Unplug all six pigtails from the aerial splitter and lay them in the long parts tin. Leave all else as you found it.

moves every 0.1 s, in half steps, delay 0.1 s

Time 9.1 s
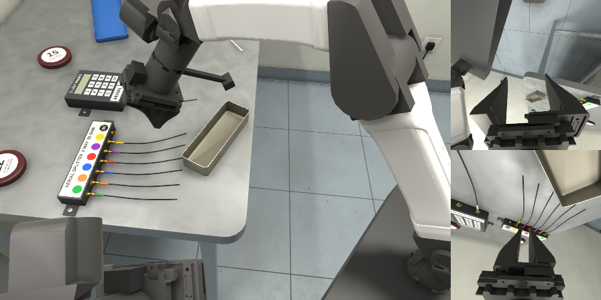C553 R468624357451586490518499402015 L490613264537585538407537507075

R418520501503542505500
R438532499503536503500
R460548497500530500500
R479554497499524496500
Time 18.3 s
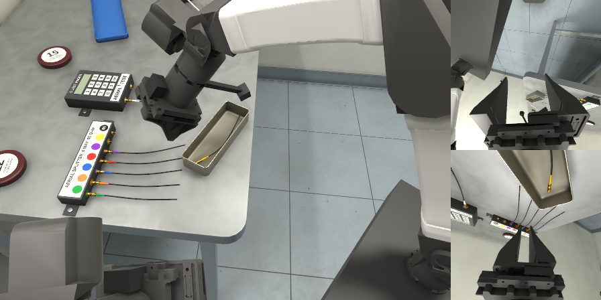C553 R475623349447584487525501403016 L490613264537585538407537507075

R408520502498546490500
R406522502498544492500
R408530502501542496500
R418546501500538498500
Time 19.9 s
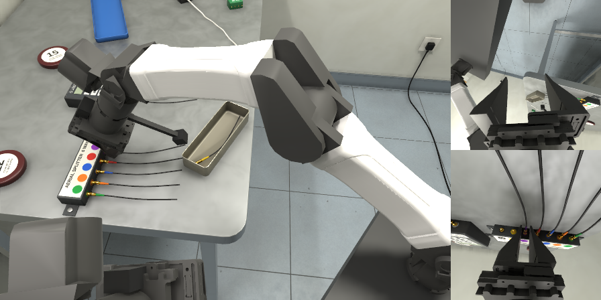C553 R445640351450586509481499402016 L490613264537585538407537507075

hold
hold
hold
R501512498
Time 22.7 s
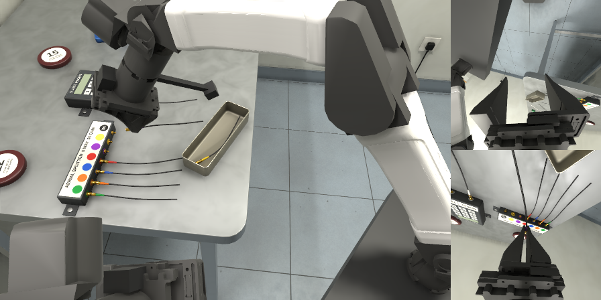C553 R462617350450586496515504401005 L490613264537585538407537507075

R598490478494458499500
R600488478494458499500
R596490481494458501500
R585490484496462501500
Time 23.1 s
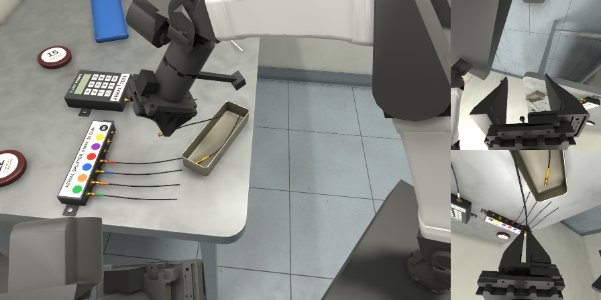C553 R478618347454587481538500408005 L490613264537585538407537507075

R575492486496466501500
R557492488496474501500
R543494490496482501500
R529496491
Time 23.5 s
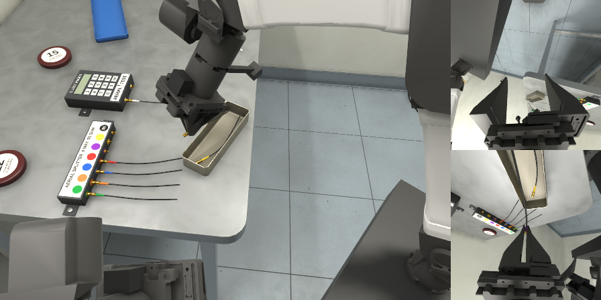C553 R489617345458586471555499416005 L490613264537585538407537507075

R519494493498494500500
hold
hold
hold
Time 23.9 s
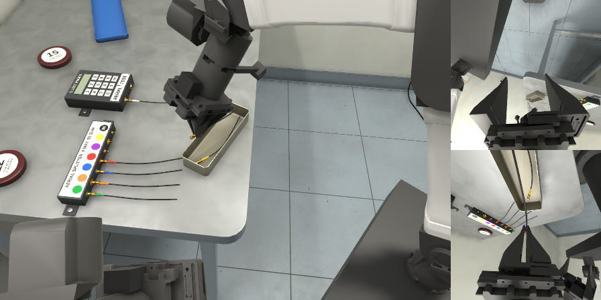C553 R491618345459586469558498418005 L490613264537585538407537507075

R504522499
R502552501500498502500
R506576509
R511586518501496504500
R513590518
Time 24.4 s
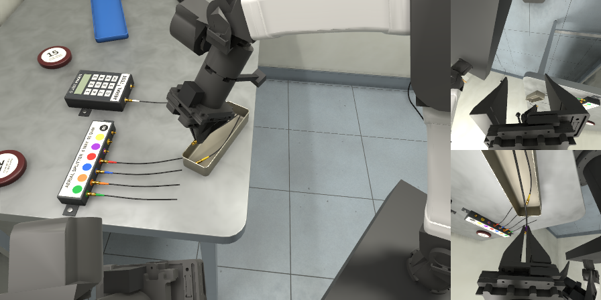C553 R492623345459586470558499419005 L490613264537585538407537507075

R512584507
R504570493497500497500
R498554484
R497540486
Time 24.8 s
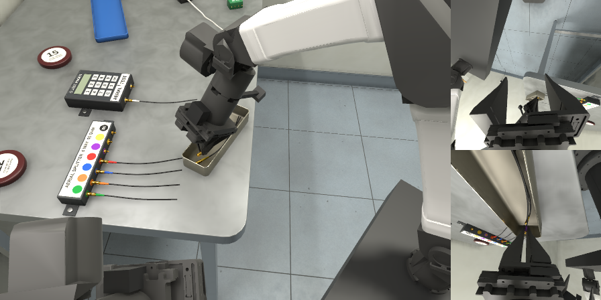C553 R493636347459586470559500419005 L490613264537585538407537507075

R497530488499500496500
hold
hold
R502518493499500496511
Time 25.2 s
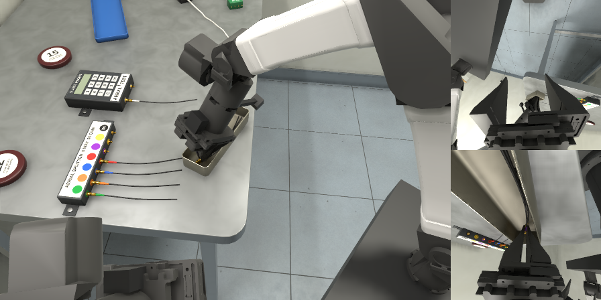C553 R492639346459586470559500419005 L490613264537585538407537507075

hold
hold
hold
R504510493
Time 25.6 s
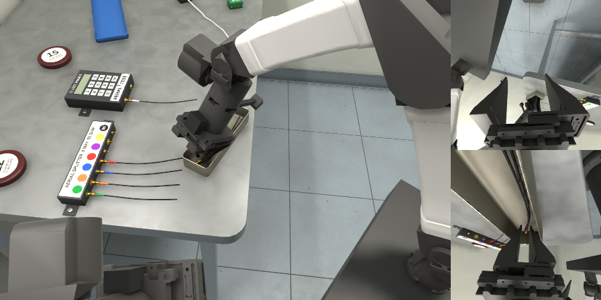C553 R492639346459586471559501419016 L490613264537585538407537507075

R503474495500502498500
R500434498500506498500
R486404501502516500500
R462392505505528503500
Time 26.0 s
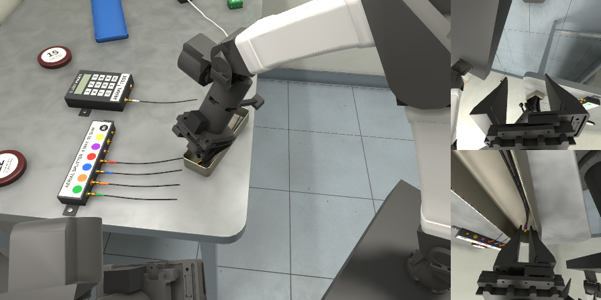C553 R493637345460586470558498419016 L490613264537585538407537507075

R430422507505538505500
R407460506505544505500
R395486501503548503500
R393502499502548501500
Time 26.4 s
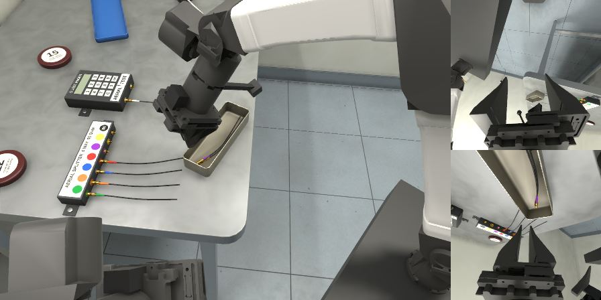C553 R484624346454586479541500409016 L490613264537585538407537507075

R397512492499548496500
R401516489497548495500
R401520489497548495500
R403524489499546494500
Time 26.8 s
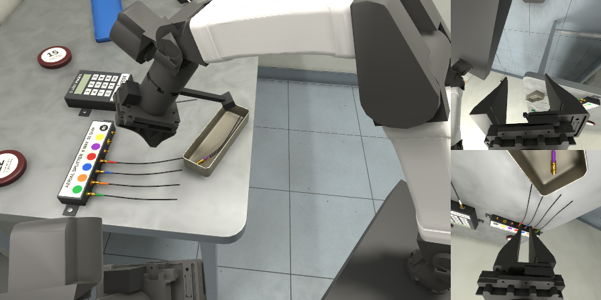C553 R467625345451587493515500401016 L490613264537585538407537507075

R413538490499542494500
R422552494499538496500
R434560500500528502500
R441560504503518505500
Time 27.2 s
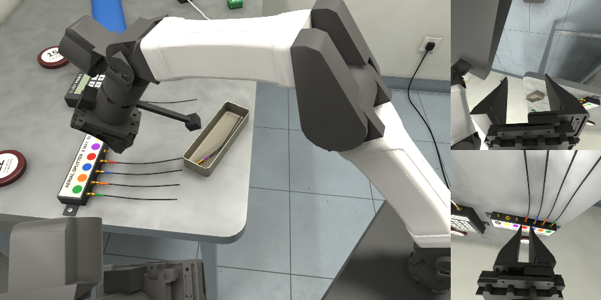C553 R452629344452588504489499401016 L490613264537585538407537507075

R458556504503510503500
R476550502500506500500
R485540499500502498500
R489530498500502498500
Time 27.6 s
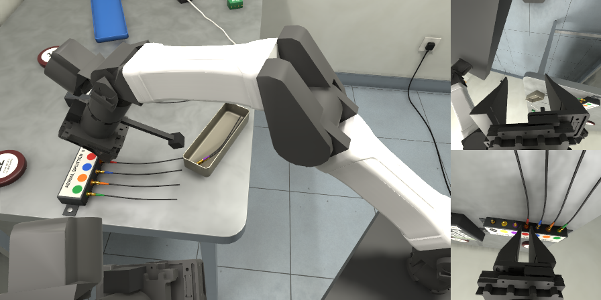C553 R445638345453588508481499402016 L490613264537585538407537507075

R491522498
R493516498
R497518497500500498500
hold
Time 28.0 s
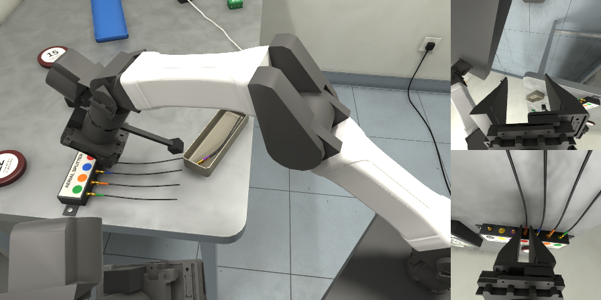C553 R444640345453588509481499402016 L490613264537585538407537507075

hold
hold
R498512499500500498485
hold
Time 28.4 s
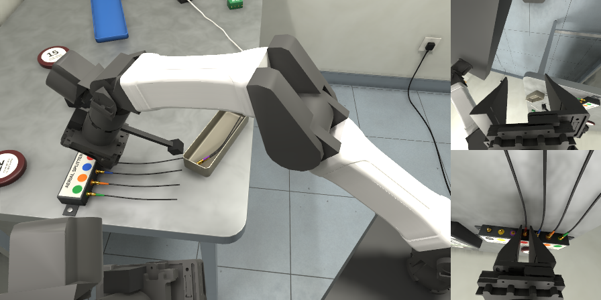C553 R444640345453588508481499402016 L490613264537585538407537507075

hold
R499512496
R514510497499502494500
R541504498496504484500
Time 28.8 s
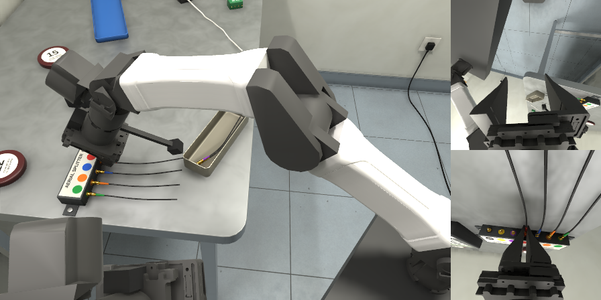C553 R444640345453588508481499402005 L490613264537585538407537507075

R563502495496504476500
R578498491494504468500
R593496492493506463500
R603490491492506461500
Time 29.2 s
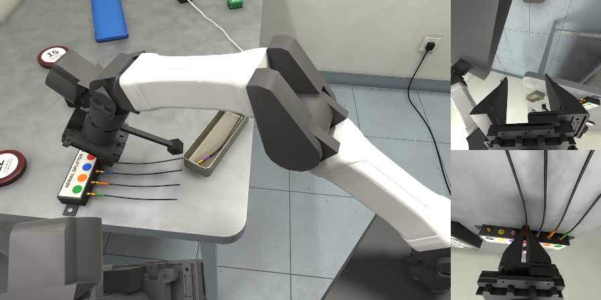C553 R445640346454588509480500402005 L490613264537585538407537507075

R609486492492508459500
R601480494
R558478502
hold
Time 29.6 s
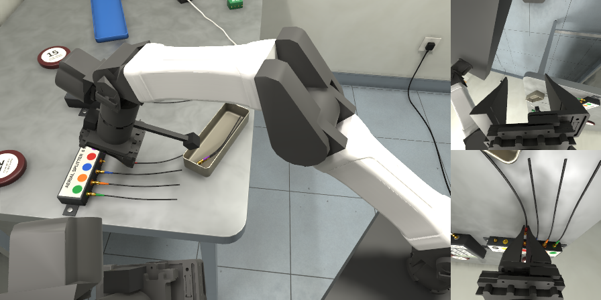C553 R457639345469595507477499403005 L490613264537585538407537507075

hold
hold
hold
R467458502508500515500
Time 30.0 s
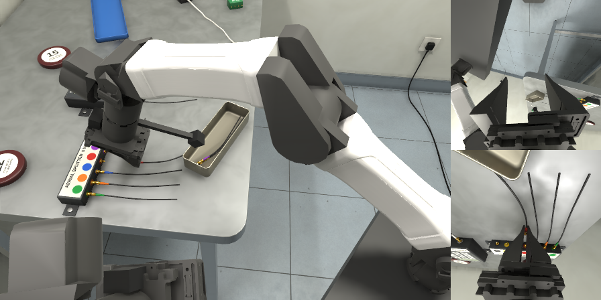C553 R459639344471596506477499403005 L490613264537585538407537507075

R434430500513498528500
R420404503515488537500
R430386501516476539500
R464392505514466532500
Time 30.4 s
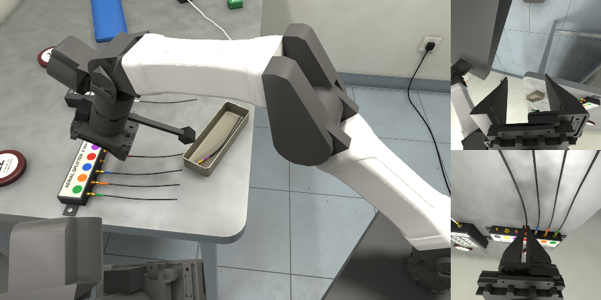C553 R451632344460591509480501402005 L490613264537585538407537507075

R500410508510460522500
R533438502505454511500
R561460504503454503500
R581474503502454500500
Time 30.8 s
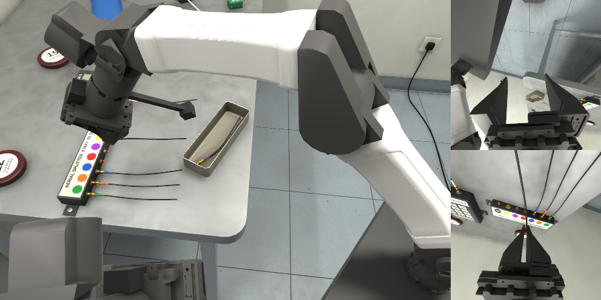C553 R451618345448585503503505400005 L490613264537585538407537507075

R593480502500454498500
R604486497497454497500
R613488491493452496500
R616490488492452494500
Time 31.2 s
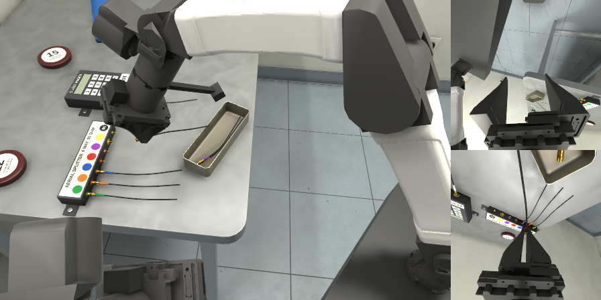C553 R467618346451587488530504405005 L490613264537585538407537507075

R611490490493454496500
R597488491496458499500
R585488494496464499500
R565490495496472501500
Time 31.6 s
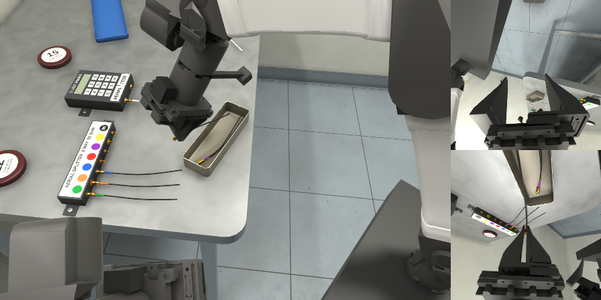C553 R485618344459587474554500416005 L490613264537585538407537507075

R547490497498480500500
R530492497
R522494497498494500500
hold
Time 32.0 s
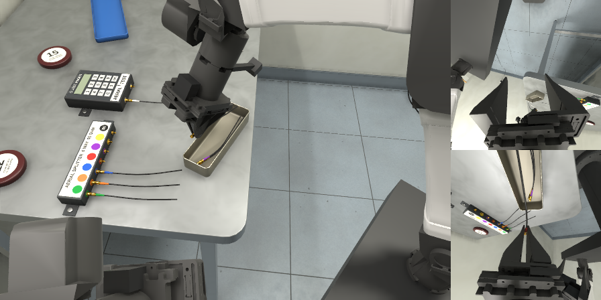C553 R492617344463588469563499422005 L490613264537585538407537507075

hold
hold
hold
R501520498498498500500
R500550500499496502500
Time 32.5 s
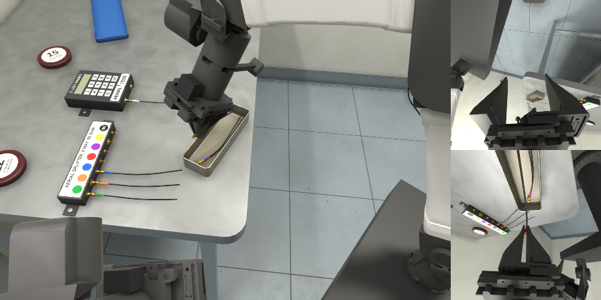C553 R492617344463587469563499422005 L490613264537585538407537507075

R502576510
R506590517499496502500
R513592518
R513586509
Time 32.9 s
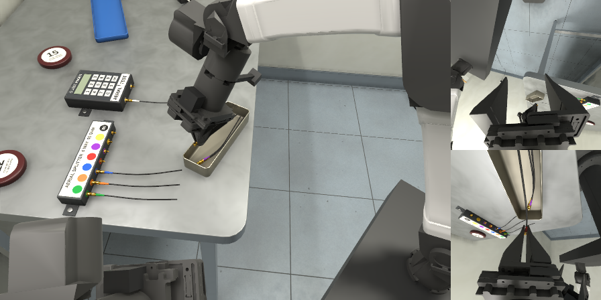C553 R492626346462587468564500423005 L490613264537585538407537507075

R505570497498500499500
R499554486497500497500
R497540488
R497530488
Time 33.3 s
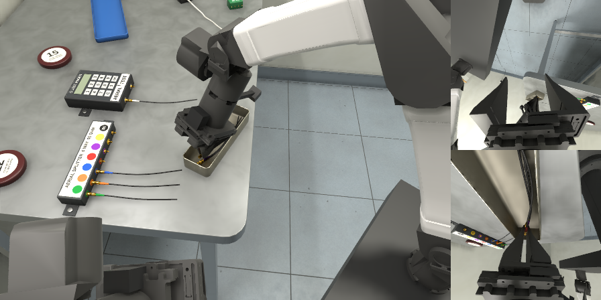C553 R493637346463587468565500424005 L490613264537585538407537507075

R500528490499500496500
hold
hold
R506526490
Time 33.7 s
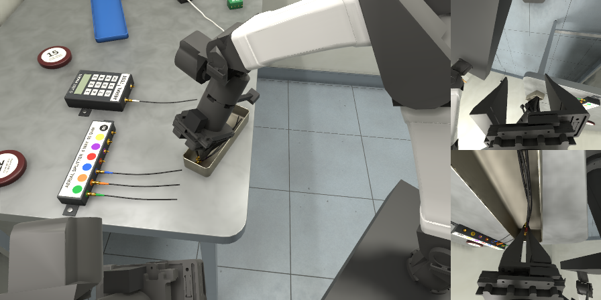C553 R492638346462587469564500423005 L490613264537585538407537507075

R506526490499498496511
hold
hold
R503518495499500496500
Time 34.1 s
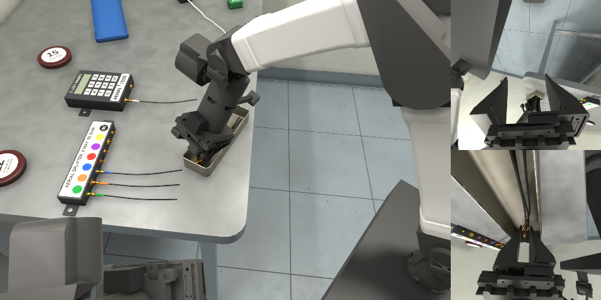C553 R493639345462587468564500424016 L490613264537585538407537507075

R501510498
R498470500502500500500
R495428505502504501500
R487398505504516501500
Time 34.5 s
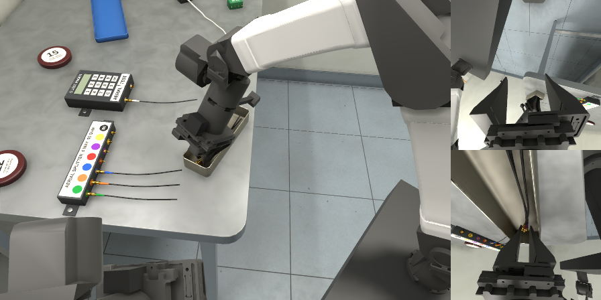C553 R493638345463587468564499423016 L490613264537585538407537507075

R471392507505528503500
R443422504505536505500
R421460499505540505500
R409482491503544503500
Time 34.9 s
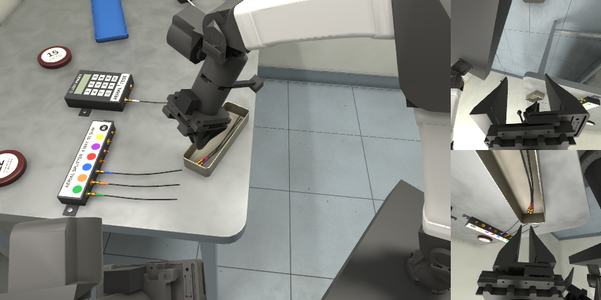C553 R489626346459587473554499416016 L490613264537585538407537507075

R402496487500544502500
R404506484500544502500
R405514482500544500500
R405516482500544500500
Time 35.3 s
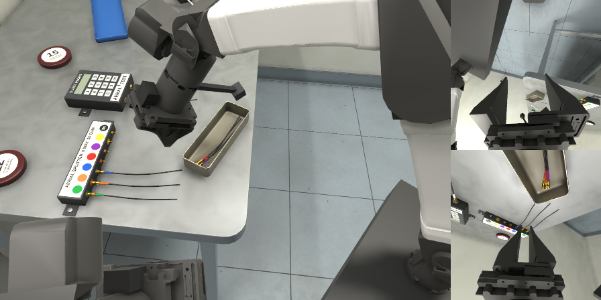C553 R474623344452587485531501405016 L490613264537585538407537507075

R405514482498544500500
R411520481498544499500
R416528477497544497500
R420542483500540498500
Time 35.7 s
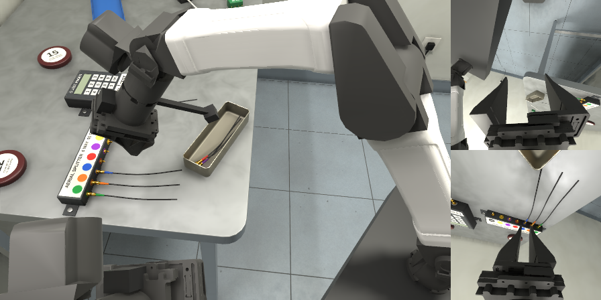C553 R459625341451587497506500400016 L490613264537585538407537507075

R423554490500534502500
R437562497501526504500
R452562499501518504500
R467554500500510502500
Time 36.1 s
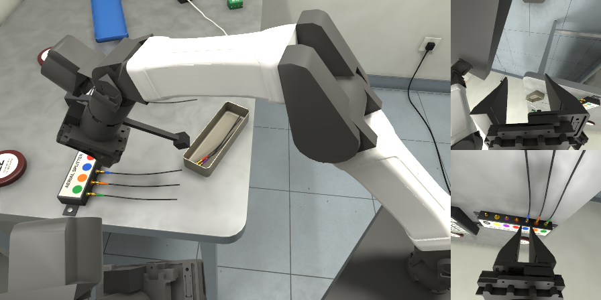C553 R447631339451587507485499401016 L490613264537585538407537507075

R473542500
R478530501
R482522500
R484516502
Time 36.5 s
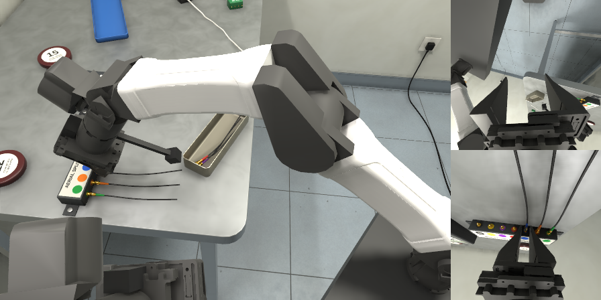C553 R443639339451587509481499402016 L490613264537585538407537507075

R488514501
hold
hold
hold
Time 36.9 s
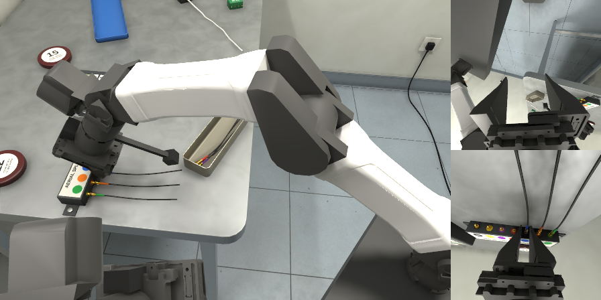C553 R442640339451587509481499402016 L490613264537585538407537507075

R492508500500500502484
hold
hold
hold
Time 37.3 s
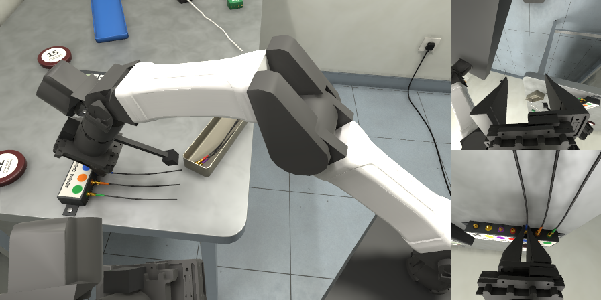C553 R442640339451587508481499402005 L490613264537585538407537507075

R509506502501502496500
R537502501499504486500
R561500497498504476500
R577500496497504470500
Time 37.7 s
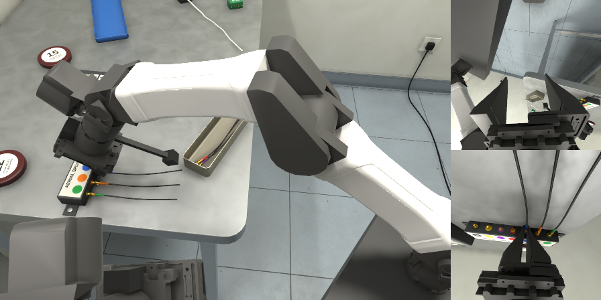C553 R443640340451587509481499402005 L490613264537585538407537507075

R589498495495506464500
R599494494494506460500
R604488495494506458500
R600482498495506462500
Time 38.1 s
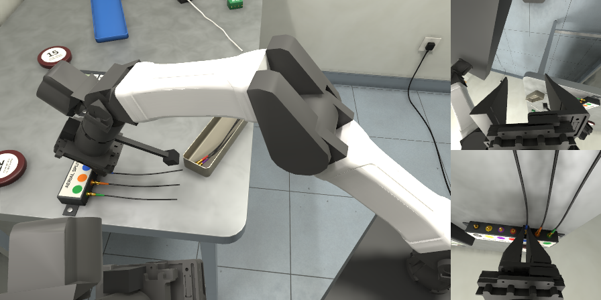C553 R444640340453588509480499402005 L490613264537585538407537507075

R563480503
hold
R515480503
hold
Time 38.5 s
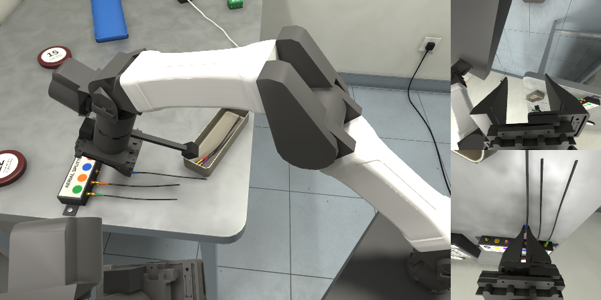C553 R456639339468594507478500403005 L490613264537585538407537507075

hold
hold
R485472499503498505500
R468454495507492511500
R461412499507482521500
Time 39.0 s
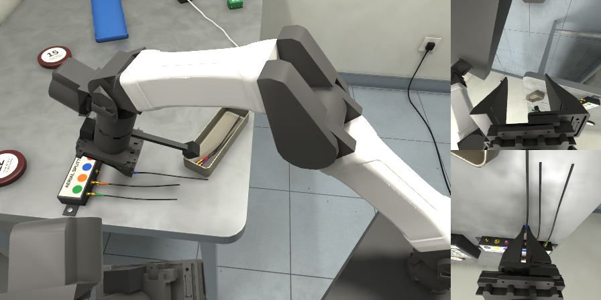C553 R456638338468595506478499402005 L490613264537585538407537507075

R465384500509470527500
R486388501506462525500
R503404503505456521500
R529430507504454516500
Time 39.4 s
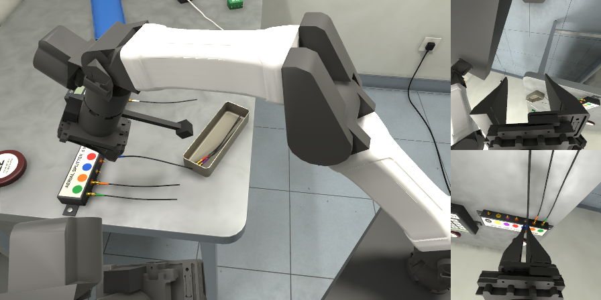C553 R451624339456590504495501400005 L490613264537585538407537507075

R555452513502454510500
R574470515501454506500
R586482514501454504500
R596488507498452500500
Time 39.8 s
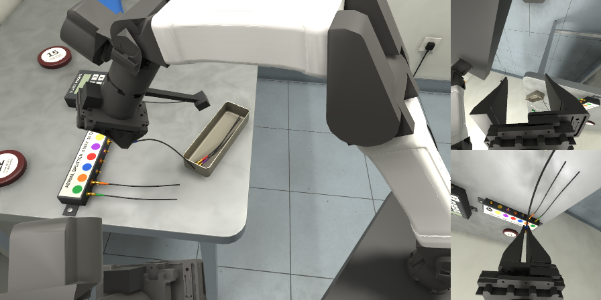C553 R458618340452587494518503402005 L490613264537585538407537507075

R607492501495452497500
R608490503493452498500
R603488508494454499500
R593490508494458501500
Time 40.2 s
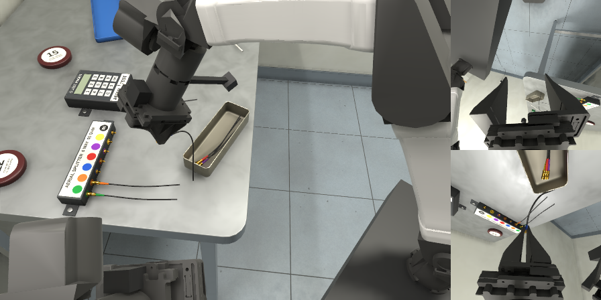C553 R477618342458588477548500412005 L490613264537585538407537507075

R582492507496464501500
R563494503496472501500
R546494501498480500500
R529492501
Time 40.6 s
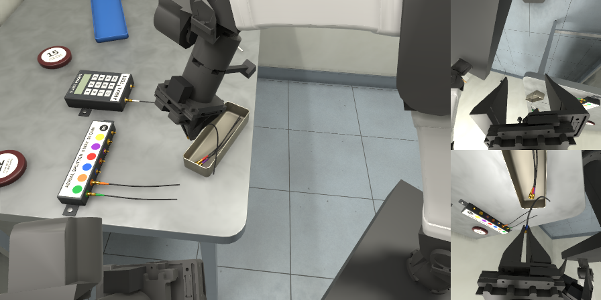C553 R490618344464587468564498423005 L490613264537585538407537507075

R518492500498494500500
R512492497
hold
R505492497
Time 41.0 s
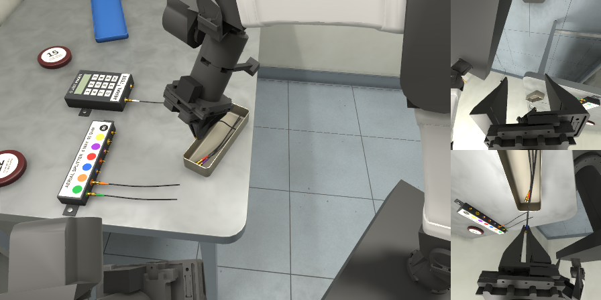C553 R492618344465587466567498426005 L490613264537585538407537507075

hold
R504492499499498502500
R505492503498494500500
R506492509498486500500
R509486518498478500500
R510488524497472503500
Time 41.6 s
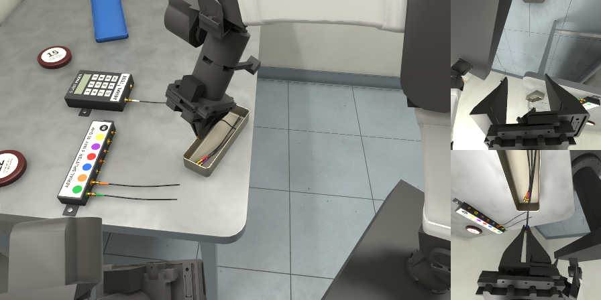C553 R493617344467587465569497428005 L490613264537585538407537507075

R516512517494470501500
R519544504494472499500
R503580489496482501500
R488602478499490502500
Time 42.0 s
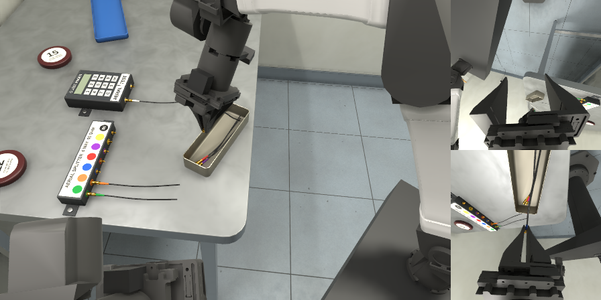C553 R496618347472587459580497440005 L490613264537585538407537507075

R487604479
R490592478
R495572481
R498554482498500499500
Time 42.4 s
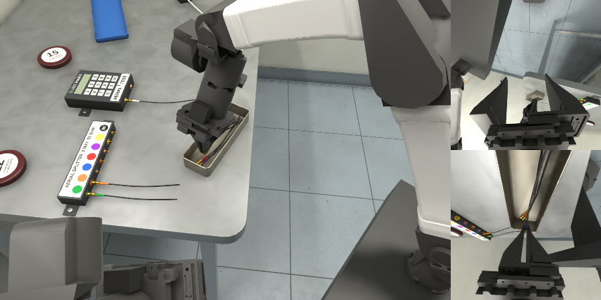C553 R494632345473587458583499444005 L490613264537585538407537507075

R499540486
R499530488
hold
hold
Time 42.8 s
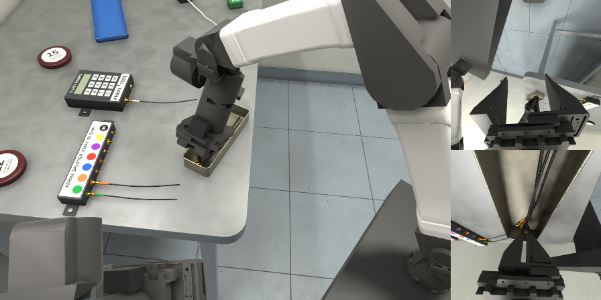C553 R493638343472587459583499444005 L490613264537585538407537507075

hold
hold
hold
R502518491498500499511
